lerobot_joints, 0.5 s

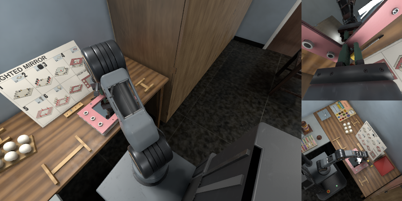R joints 21 39 93 1 49 -162, 528 -174 834, -1 1 -100, 62 78 0, 15. Torso joints 435. Base. Head -55 53. Camera -17 106 1454, 35 -50 -80, -82 -57 0
{"j1.pos": 20.5, "j2.pos": 39.2, "j3.pos": 92.5, "j4.pos": 0.5, "j5.pos": 48.9, "j6.pos": -162.4, "grip.pos": 16, "t1.pos": 434.5, "forward.pos": 0.0, "left.pos": 0.0, "turn_left.pos": 0.0, "pan.pos": -54.9, "tilt.pos": 52.8}

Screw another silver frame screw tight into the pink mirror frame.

{"j1.pos": 20.5, "j2.pos": 39.3, "j3.pos": 92.6, "j4.pos": 0.5, "j5.pos": 48.7, "j6.pos": -169.5, "grip.pos": 0, "t1.pos": 434.5, "forward.pos": 0.0, "left.pos": 0.0, "turn_left.pos": 0.0, "pan.pos": -54.8, "tilt.pos": 52.8}
